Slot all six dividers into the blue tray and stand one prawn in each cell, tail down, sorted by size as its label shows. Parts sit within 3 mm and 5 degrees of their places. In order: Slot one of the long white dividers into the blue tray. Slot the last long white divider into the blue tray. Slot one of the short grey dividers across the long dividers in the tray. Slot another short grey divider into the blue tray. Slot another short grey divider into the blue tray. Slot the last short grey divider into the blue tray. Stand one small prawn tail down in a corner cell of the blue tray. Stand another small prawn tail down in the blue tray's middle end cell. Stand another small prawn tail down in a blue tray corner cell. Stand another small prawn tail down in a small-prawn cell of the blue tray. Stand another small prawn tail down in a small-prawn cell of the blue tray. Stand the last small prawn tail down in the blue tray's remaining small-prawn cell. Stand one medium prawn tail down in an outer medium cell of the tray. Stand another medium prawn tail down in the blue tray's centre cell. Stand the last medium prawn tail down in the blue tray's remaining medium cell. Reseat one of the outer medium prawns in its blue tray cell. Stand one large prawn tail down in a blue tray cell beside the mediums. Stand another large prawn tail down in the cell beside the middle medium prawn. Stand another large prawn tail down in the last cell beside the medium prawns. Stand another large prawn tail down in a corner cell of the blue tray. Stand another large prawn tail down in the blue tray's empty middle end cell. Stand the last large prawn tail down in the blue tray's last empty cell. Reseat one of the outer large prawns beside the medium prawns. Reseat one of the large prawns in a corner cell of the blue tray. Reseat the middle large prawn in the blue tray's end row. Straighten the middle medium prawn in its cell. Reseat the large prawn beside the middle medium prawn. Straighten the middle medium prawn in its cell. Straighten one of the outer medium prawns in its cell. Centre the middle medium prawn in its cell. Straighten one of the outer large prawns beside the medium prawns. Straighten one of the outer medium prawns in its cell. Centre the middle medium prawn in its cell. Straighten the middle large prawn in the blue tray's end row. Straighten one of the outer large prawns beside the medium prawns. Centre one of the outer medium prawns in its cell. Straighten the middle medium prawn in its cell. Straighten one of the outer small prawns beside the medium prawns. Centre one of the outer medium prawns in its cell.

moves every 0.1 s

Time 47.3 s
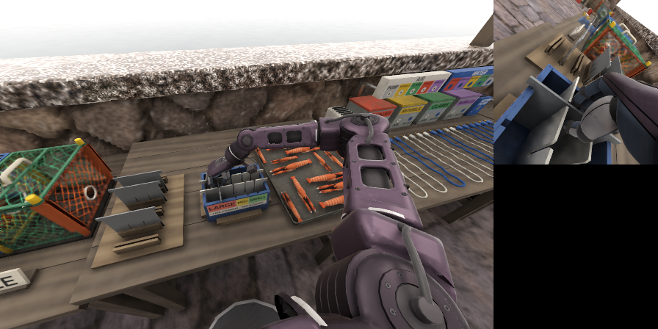C544 R477610337492600497402491481012t512527604i520551605m506551605r492535548l482534544e563552324 E469544

Ri500505500m500504500r500498506l500500504
Rt501499500r500500504l500500503
Rr500500502
Rt500500501r500500502l500500501
Rl500500501
Rl500500501
Rr500500501l500500501
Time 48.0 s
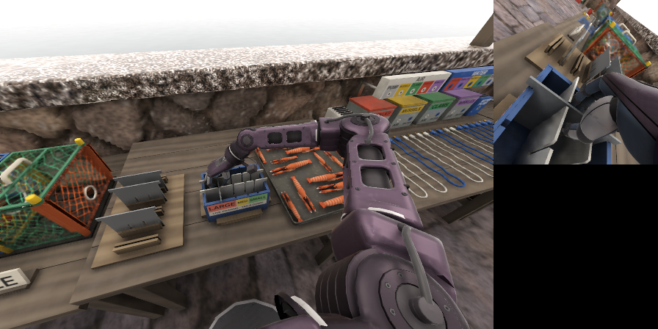C544 R477610337492600497402491481016t512525605i520554605m506554605r492534554l482533549e563552324 E469544

R499496499l500500501
R499489499r500500501
R496478497500502500500l501499501
R491466494500506499500
R481467490500513499500
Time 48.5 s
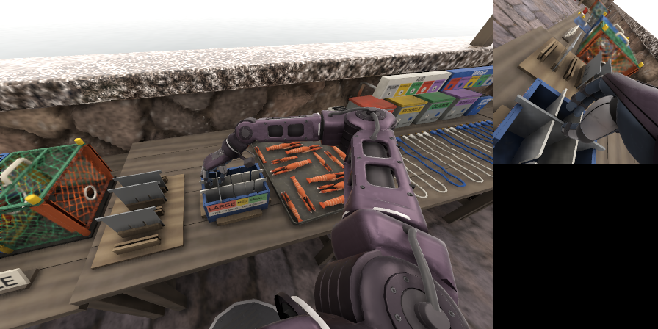C544 R474600336492600497401492486016t512525605i520554605m506554605r492534555l482533550e563549324 E469544

R470480485500521498500e481471504
R462493481500527498500e470473507
R458497478499530498500e462483509
R457498478499531499500
R454498478499533499500
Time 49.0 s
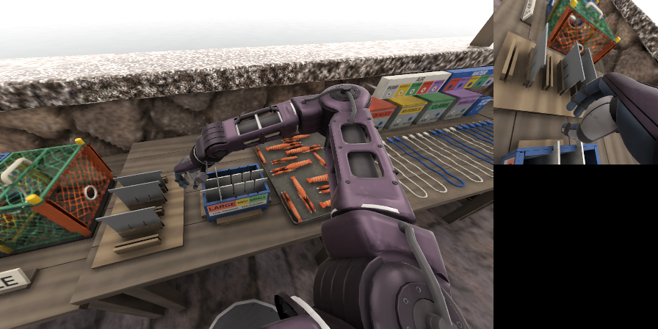C544 R456597327495600499405496532016t512525605i520554605m505554605r492534555l482533550e548539327 E469544

R452497478500534499500
R451497476500535499500e427493499
R452498476500535499500e422486489
R453498477499534499500e420477477
R453499477499534499500e420473465
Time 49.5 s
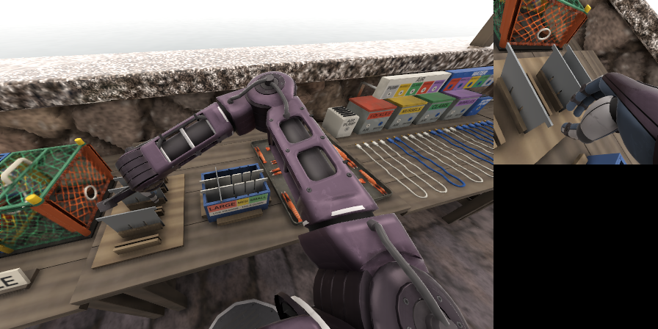C544 R433596316498600500438499579016t512525605i520554605m505554605r492534555l482533550e512533325 E469544

R455499478500533499500e426484461
R459500479500530498500e438502465
R469500484500522499500
R481501489500514500500
R492500495500507500500e486501489
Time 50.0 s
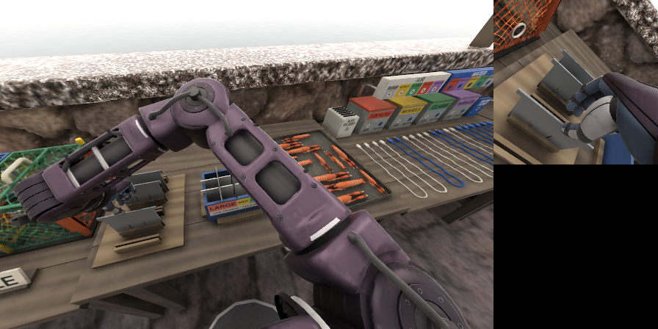C544 R417597309500600500474500597016t512525605i520554605m505554605r492534555l482533550e485532310 E469544

Re495498495
R500499499
hold
hold
R499506499
R498513500
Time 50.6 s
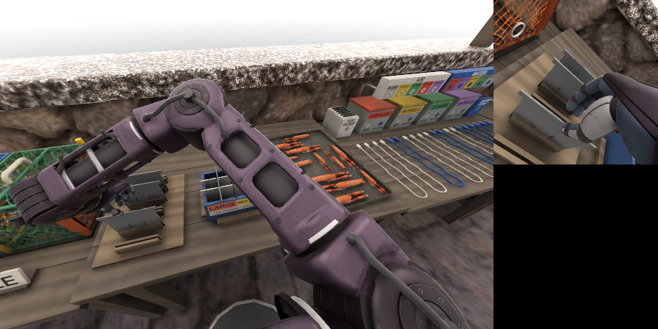C544 R417598309500600500475500597016t512525605i520554605m505554605r492534555l482533550e484532309 E469544

R498520500e497516503
R499523499e497520504
R500521499e498519504
R500516499
R500509499
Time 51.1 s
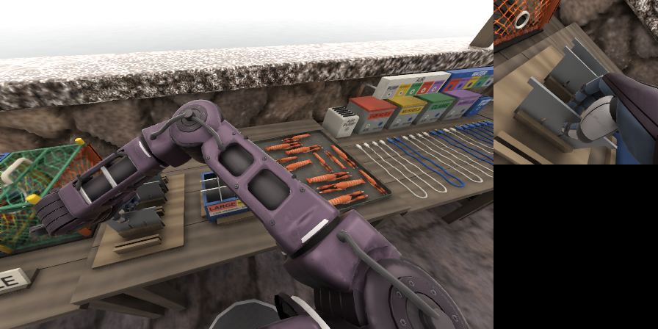C544 R416608309500600500474500597016t512525605i520554605m505554605r492534555l482533550e482540310 E469544

hold
hold
Rt500506500i500496500m500496500
hold
Rt500506500i500496500m500496500
Rt500505500i500496500m500495500
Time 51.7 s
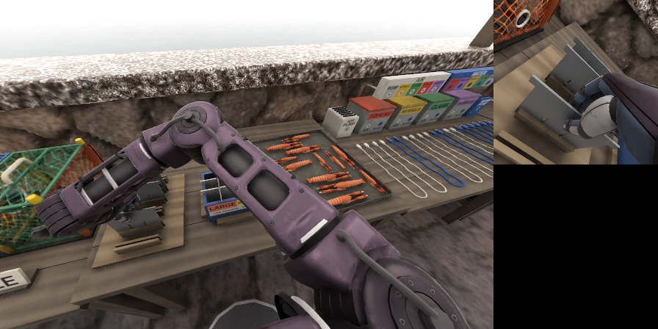C544 R416608309500600500474500597007t512530605i520550605m505550605r492534555l482533550e482541310 E469544

Rt500505500i500496500
Rt500505500i500495500m500495500
Rt500502500i500495500m500497500
Rt501509497i499497499m499497498
Rt503526487i497490495m499490494r500500498l500501498
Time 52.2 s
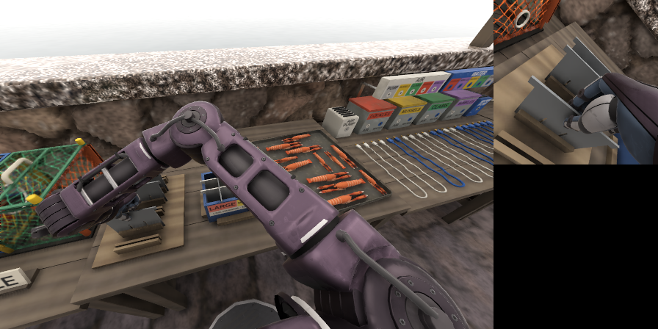C544 R416608309500600500474500597000t512533605i521545606m505546605r492534555l482533550e482541310 E469544

Rt506538475i495483491m498483489l500500498
Rt507540471i495480488m498480487r500500497l500500498
Rt507539472i495479488m497479486l501500498
R501495499r500500498
R500487499r500500498l500500498
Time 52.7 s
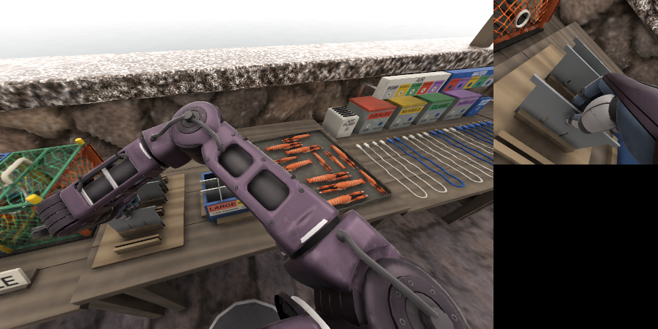C544 R416608309500600500474500597000t512537604i519546605m506546605r492534552l483533547e482540310 E469544

R500474499e504479497
R500461498r500500498l500500498e506468494
R500447498e509459491
R500437498r500500498l500501498e510455487
R510441503500494500500e523456495
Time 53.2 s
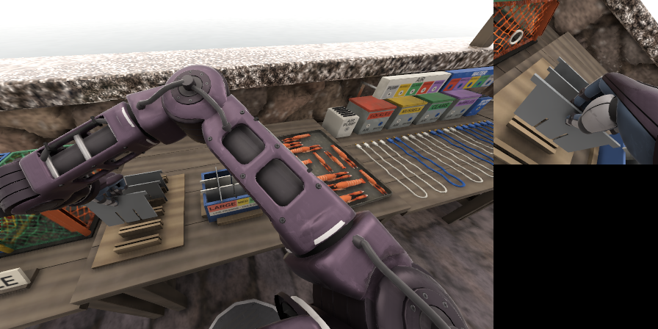C544 R416587309500600500475500597000t512537604i519546605m506546605r492534549l482533544e485525307 E469544

R527454511501483501500e546461511
R546474519501472501500r499501499l500501499e568476529
R557489524501466502500e583493537
R560499526501463502500e590508536
R561502526501462501500e592518528
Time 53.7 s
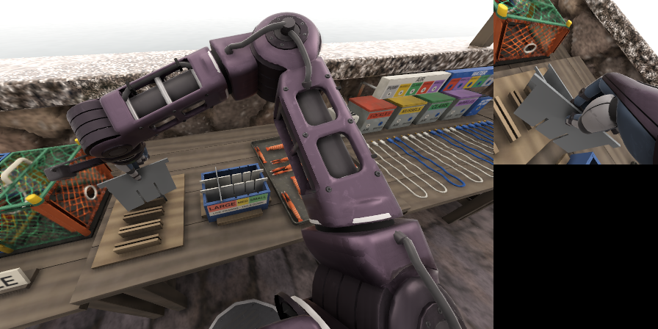C544 R437574318497600501434497575000t512537604i519546605m506546605r491535548l482535543e518515318 E469544

R561502525501462501500t507538473r500501499e593526519
R561501525501462501500e589531508
R560501525501462501500
R558501525501464501500
R555501525501465501500
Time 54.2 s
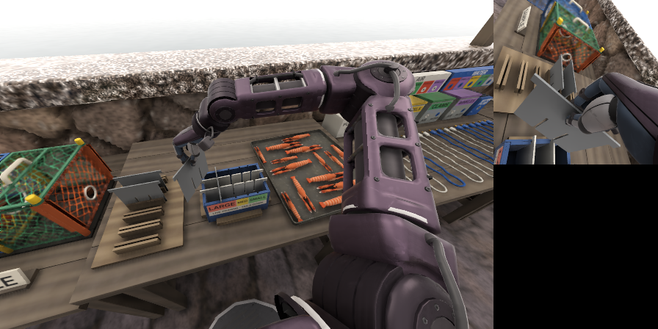C544 R467575330494600500402494521000t512537604i519546605m506546605r491536547l482535543e558530322 E469544

R553501524501466501500
R546501520501470501500
R536500515500476501500
R523500509500484500500
R510500504500492499500
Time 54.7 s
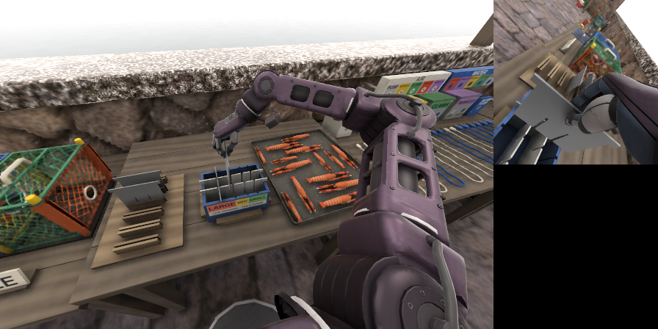C544 R487576339491600498403491477000t512537604i519546605m506546605r491536547l482535543e571542319 E469544

R502500500
hold
hold
R500505499500499499500
R501511499500499498500e500500500
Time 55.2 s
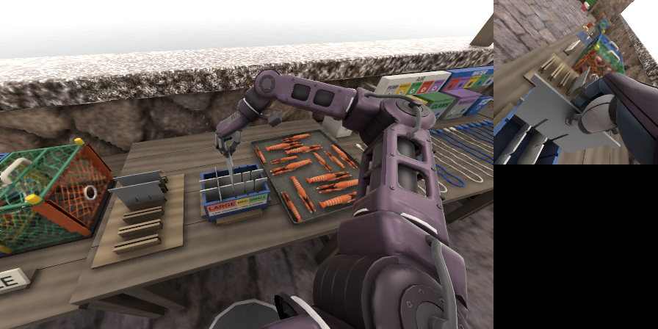C544 R488576340492600498404492474000t512537604i519546605m506546605r491536547l482535543e571542319 E469544

R500515498e500500500
R500514498500500499500
R500513498
R500510499
R499506499
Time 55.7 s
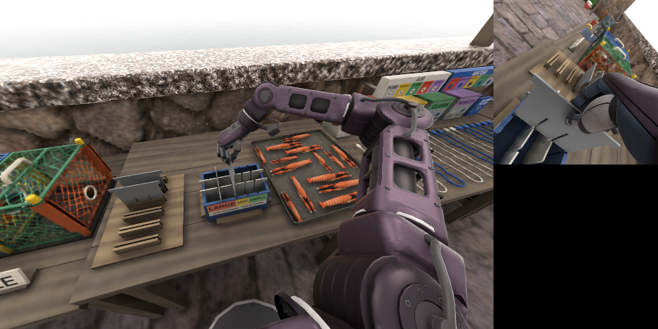C544 R489583340494600498404494473000t512537604i519546605m506546605r491536547l482535543e571543319 E469544

hold
hold
Rt506538474m498479486
hold
hold
R500500499
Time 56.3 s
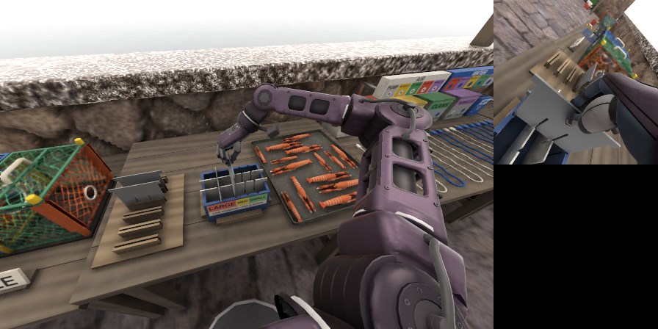C544 R488584340494600498404494474000t512537604i519546605m505545605r491536547l482535543e571544319 E469544

R500502499
R500503499
R500504499
R500505499
hold
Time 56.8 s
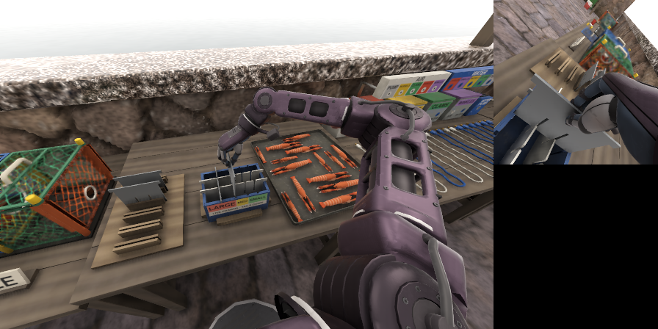C544 R489586340494600498404494474000t512537604i519546605m505545605r491536547l482535543e572544319 E469544

R499501499
hold
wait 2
R500506499
R500514498
R500525498
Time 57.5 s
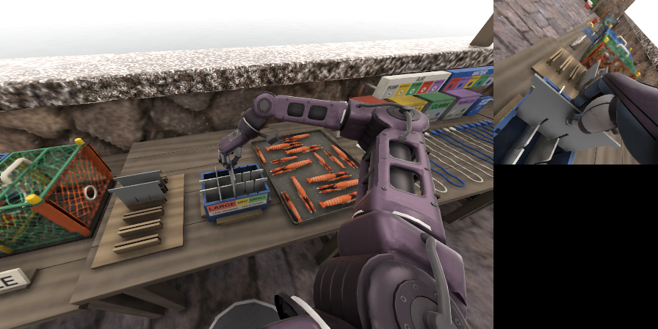C544 R489590340494600498404494474000t512537604i519546605m505545605r491536547l482535543e572545319 E469544

R499532499
R499535499
R499535499
R500528499
R500522499e498504501
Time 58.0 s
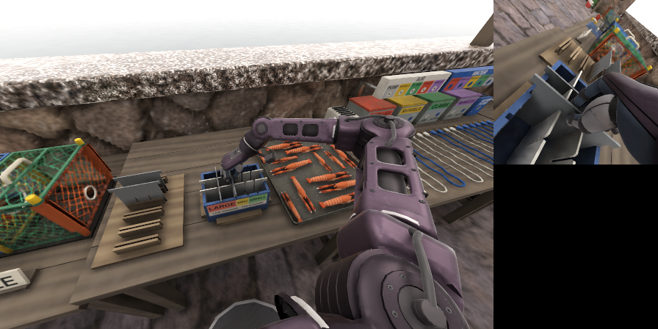C544 R489606340494600498404494474000t512537604i519546605m505546605r491536547l482535543e571551320 E469544

R500515499e499503501
R499510499501499500500t504530483i497484492m499484490e498502501
R500506499t501511496i499494498m500494497
Rt500499500i499501500m500501500
Rt500497500i499503500m500503500
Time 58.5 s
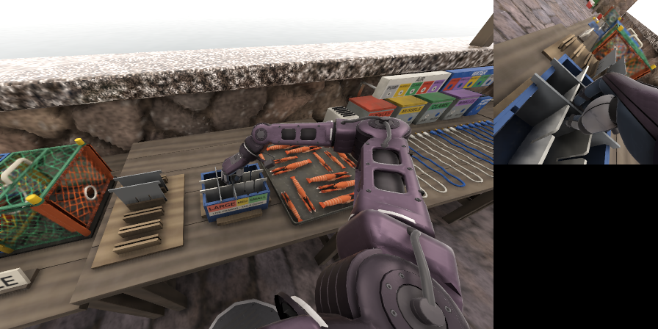C544 R489610340494600498404494473000t512534605i519547605m505547605r491536547l482535543e570552321 E469544

Rt500496500i500505500m500505500
Rt500490500i500509500m500508500r500500503l500500502
R499499499i500506500m500506500r500499503l500499503
Rt500495500i500502500m500502500r500498506l501498505
Rr500500503l500499503
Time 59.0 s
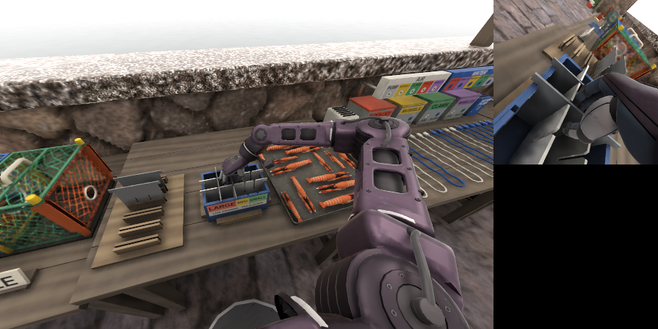C544 R489610340494600498404494473016t512525605i519555605m505554605r492534552l482533547e570552321 E469544

Rt501500500r500500503l500500503
Rr500499502l500500502
Rr500499503l501499502
Rl500500501
Rl500500501
R500496499
R500488499
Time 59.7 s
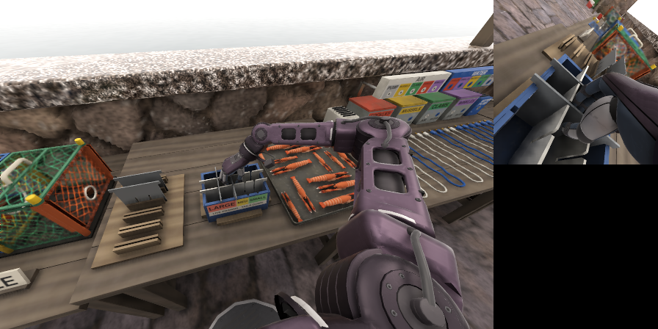C544 R489609340494600498404494473016t513525605i519554605m505554605r492534556l482533550e570552320 E469544

R495477499500503500500
R486467498500508499500
R471469496499516499500
R454482495499526498500
R444494493499532498500e460473514
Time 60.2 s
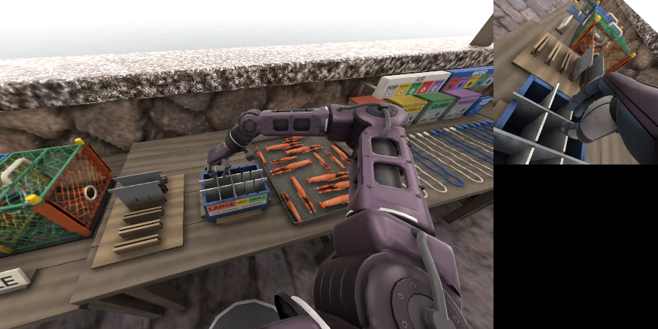C544 R476598339496600498400496499016t513525605i519554605m505554605r492534556l482533550e565546323 E469544

R440498493500534499500e449470514
R441498493500534499500e443473511
R440498493500534500500
R439498493500535500500
R438498494501536500500
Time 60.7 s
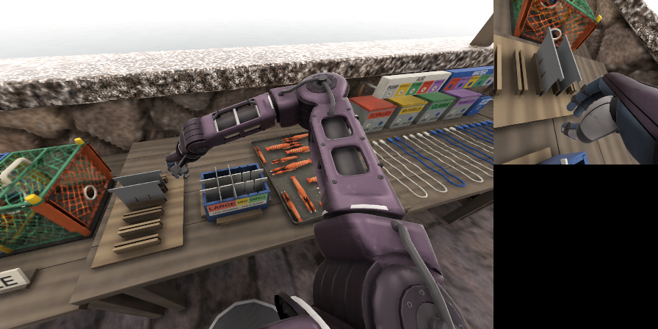C544 R447596336497600499416498554016t513525605i519554605m505554605r492534556l482533550e536535328 E469544

R438499494501536499500
R438499494500536499500e418499484
R440499493500535499500e419500475
R443499493500534499500
R452500493501529499500
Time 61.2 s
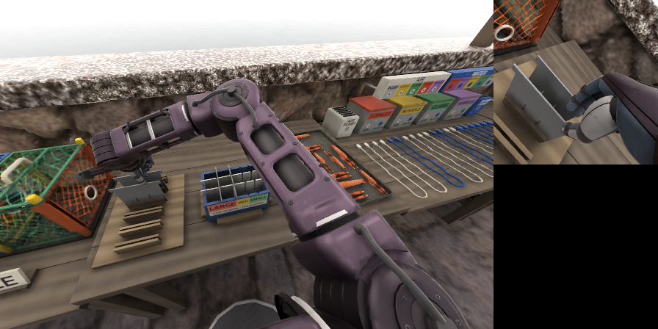C544 R418596334499600500460500592016t513525605i519554605m505554605r492534556l482533550e498535319 E469544

R466501494500521499500e454519475
R480500496500512500500e474516485
R493501499500506500500
R499500500
hold
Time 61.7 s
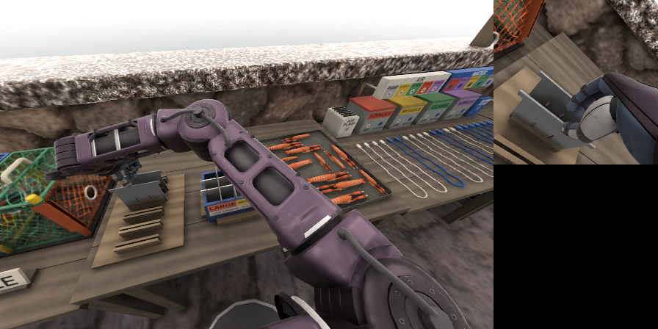C544 R411597333500600500475500597016t513525605i519554605m505554605r492534556l482533550e484541312 E469544

hold
R499506499e500510502
R499512500e500517503
R499520500500499500500
R499522500
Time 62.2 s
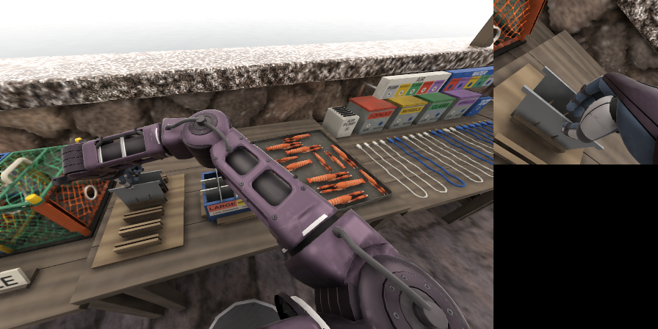C544 R410602333500600500474500597016t513525605i519554605m505554605r492534556l482533550e484545313 E469544

R499521499e498519501
R500517498e498517501
Re499511501
R501503499
hold
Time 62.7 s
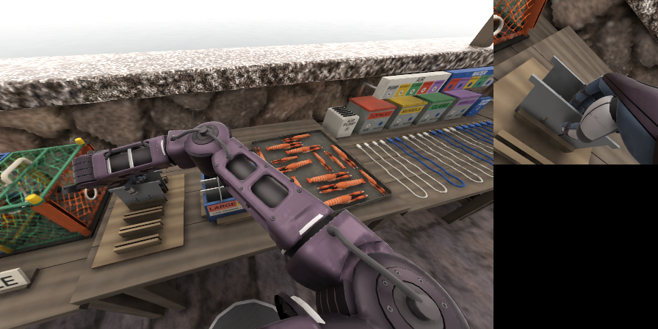C544 R410608333500600500474500597016t513525605i519554605m505554605r492534556l482533550e484552313 E469544

Rt500505500i501495500m500495500
hold
Rt500505500i500495500m500495500
Rt500505500i500495500m500495500
Rt500505500i500495500m500495500
